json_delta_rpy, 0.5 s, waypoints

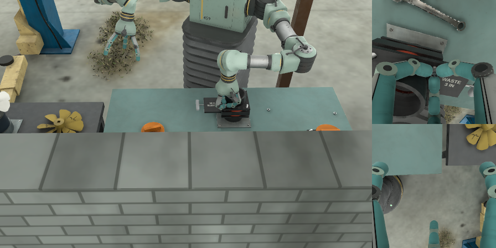R 432 -323 1073, 33 -9 -94, -9 -99 6, 142, tips 0 -82 147, 71 41 147, -71 41 147. L 474 193 969, 0 0 -100, 94 -35 0, 9, tips 0 13 132, 11 -5 132, -11 -6 132. Base. Camera 1504 475 1979, -62 -28 -73, -41 91 -1

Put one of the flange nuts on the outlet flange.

{"right": {"position": {"x": -0.5, "y": 0.2, "z": 0.2}}, "left": {"position": {"x": -0.2, "y": 0.1, "z": 0.1}, "grip": 0.07, "thumb": {"thumb_x": 0.0, "thumb_y": 1.6, "thumb_z": 0.0}, "index": {"index_x": 1.4, "index_y": -0.3, "index_z": 0.1}, "middle": {"middle_x": -0.6, "middle_y": -1.0, "middle_z": 0.0}}}
